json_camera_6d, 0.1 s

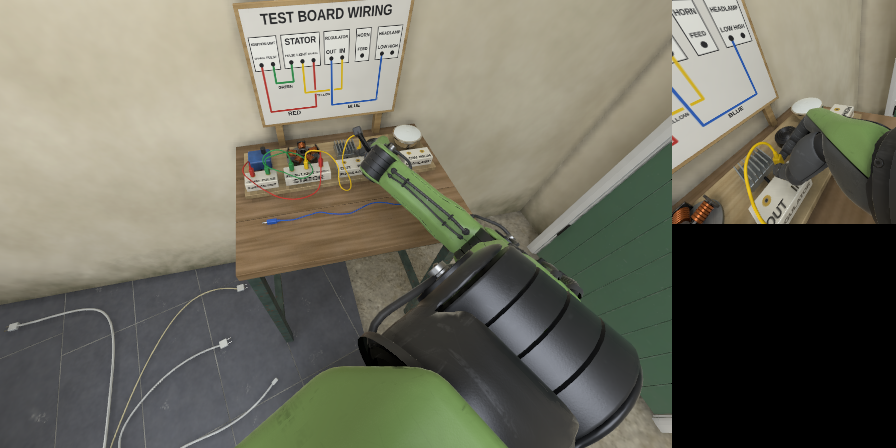R 75 -217 805, -49 -10 86, 77 -50 39, 2, tips 16 34 124, 16 56 126, 6 45 64, -10 43 57. Base. Camera 613, 0 -58 -81
{"arm": {"position": [0.075, -0.217, 0.805], "rotation": [-0.396, -0.860, -0.321, 0.774, -0.501, 0.387], "gripper": 0.002, "thumb": [0.016, 0.034, 0.124], "index": [0.016, 0.056, 0.126], "middle": [0.006, 0.045, 0.064], "ring": [-0.010, 0.043, 0.057]}, "base": [0.000, 0.000, 0.000]}

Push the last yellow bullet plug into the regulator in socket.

{"arm": {"position": [0.074, -0.214, 0.807], "rotation": [-0.432, -0.836, -0.337, 0.748, -0.541, 0.385], "gripper": 0.000, "thumb": [0.017, 0.042, 0.122], "index": [0.018, 0.047, 0.123], "middle": [0.006, 0.045, 0.064], "ring": [-0.010, 0.043, 0.057]}, "base": [0.000, 0.000, 0.000]}
